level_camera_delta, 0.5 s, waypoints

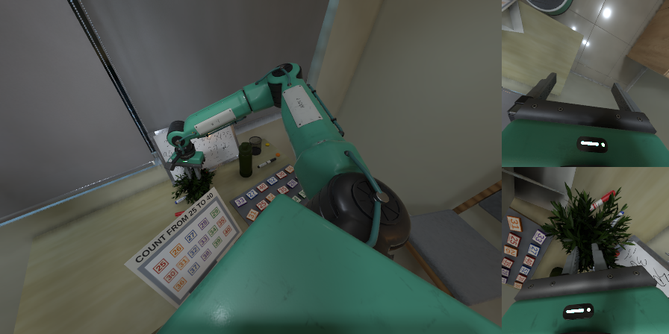R -236 530 471, 1 100 0, -99 1 11, 26. L -663 179 -175, 0 100 0, -64 0 -77, 110. Base. Head -50 45. Camera 1483, 0 71 70, 100 0 0

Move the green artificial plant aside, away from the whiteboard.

R380500356500500500491 L500501499500500500500 B500500500
